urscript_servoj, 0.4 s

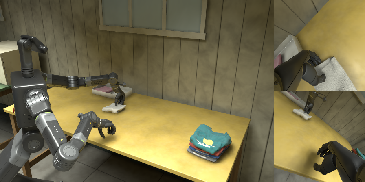R joints 19 63 -36 137 32 -57 38, 381 -193 47, 15 8 -98, 89 42 17, 30, tips 15 24 125, 21 69 126, 4 69 125, -12 70 121, -27 72 109. L joints 67 21 -54 60 42 -88 55, 622 198 28, -30 -15 -94, -84 -43 34, 44, tips 15 -17 124, 21 -76 125, 4 -76 125, -13 -77 121, -28 -78 109. Torso joints 267. Base. Camera -31 -1491 905, 40 83 -39, 90 -44 -2
servoj([0.3299, 1.0984, -0.6297, 2.3904, 0.5599, -1.0027, 0.6652]) # right
rq_move(175) # right
set_thumb([0.015, 0.024, 0.125]) # right
set_index([0.021, 0.069, 0.126]) # right
set_middle([0.004, 0.069, 0.125]) # right
set_ring([-0.012, 0.070, 0.121]) # right
set_little([-0.027, 0.072, 0.109]) # right
servoj([1.1773, 0.3688, -0.9481, 1.0423, 0.7316, -1.5339, 0.9595]) # left
rq_move(139) # left
set_thumb([0.015, -0.017, 0.124]) # left
set_index([0.021, -0.076, 0.125]) # left
set_middle([0.004, -0.076, 0.125]) # left
set_ring([-0.013, -0.077, 0.121]) # left
set_little([-0.028, -0.078, 0.109]) # left
set_torso([0.267])
set_base([0.000, 0.000, 0.0000])

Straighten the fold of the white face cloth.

rq_move(176) # right
set_thumb([0.015, 0.025, 0.124]) # right
set_little([-0.027, 0.071, 0.109]) # right
servoj([1.1657, 0.3957, -0.9378, 1.0645, 0.7437, -1.5376, 0.9497]) # left
rq_move(138) # left
set_little([-0.028, -0.079, 0.109]) # left
